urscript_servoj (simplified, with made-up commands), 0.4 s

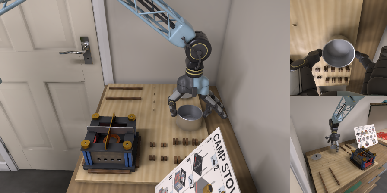R joints -28 62 -28 74 32 51 2, 860 173 74, 1 0 -100, 99 -16 1, 97, tips 0 -61 176, 30 125 157, 0 59 178, -30 124 157. Torso joints 590. Base. Camera 646 -483 634, 5 81 -58, 100 -7 -2
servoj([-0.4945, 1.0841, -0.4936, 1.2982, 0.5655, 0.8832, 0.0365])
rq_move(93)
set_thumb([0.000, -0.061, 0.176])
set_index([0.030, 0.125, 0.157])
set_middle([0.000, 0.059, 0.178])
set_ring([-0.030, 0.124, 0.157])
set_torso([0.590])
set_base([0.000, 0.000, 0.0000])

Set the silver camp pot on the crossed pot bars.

servoj([-0.4943, 1.0845, -0.4936, 1.2973, 0.5654, 0.8837, 0.0366])
rq_move(123)
set_thumb([0.000, -0.052, 0.177])
set_index([0.030, 0.116, 0.164])
set_middle([0.000, 0.039, 0.178])
set_ring([-0.030, 0.117, 0.163])
set_base([0.000, 0.000, -0.0001])
